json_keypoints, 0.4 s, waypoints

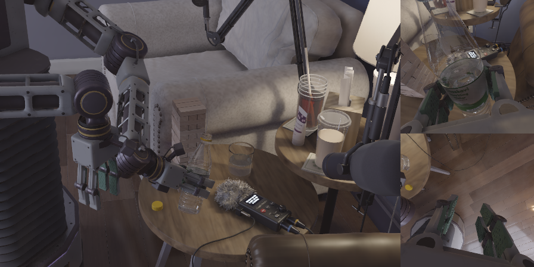R 650 -151 762, 0 1 -100, 0 -100 -1, 49. L 696 174 609, 40 72 -57, 91 -38 17, 58. Camera 1296 -831 1466, -44 74 -51, 84 53 4
{"right": {"points": [649.3, -152.2, 882.3, 649.8, -117.0, 762.6, 649.7, -185.5, 762.0]}, "left": {"points": [647.7, 88.5, 677.0, 732.0, 159.5, 615.3, 660.6, 189.4, 602.1]}}

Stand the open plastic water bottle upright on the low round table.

{"right": {"points": [649.3, -151.2, 882.2, 649.9, -116.5, 762.3, 649.7, -185.0, 762.1]}, "left": {"points": [627.3, 81.6, 633.8, 723.4, 150.8, 591.3, 660.7, 193.2, 586.1]}}
